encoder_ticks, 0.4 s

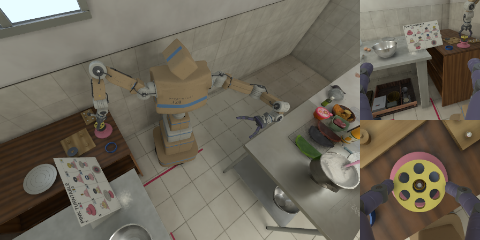R joints 20 134 -76 129 -38 -12 -68, 42 -650 112, -11 -37 -92, -96 27 0, 67, tips 0 -43 146, 0 41 147. L joints 84 59 -58 63 -84 68 114, 435 292 368, 8 -99 -7, -100 -7 -5, 126, tips 0 75 146, 0 -74 147. Torso joints 497. Base. Camera 786 -300 1235, -48 20 -85, 27 96 7
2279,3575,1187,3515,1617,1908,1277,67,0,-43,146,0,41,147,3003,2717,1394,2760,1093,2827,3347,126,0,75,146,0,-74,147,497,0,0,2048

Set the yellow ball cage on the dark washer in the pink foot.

2278,3521,1157,3497,1635,1863,1275,52,0,-35,146,0,29,145,3003,2717,1394,2760,1093,2827,3347,126,0,75,146,0,-74,147,497,0,0,2048
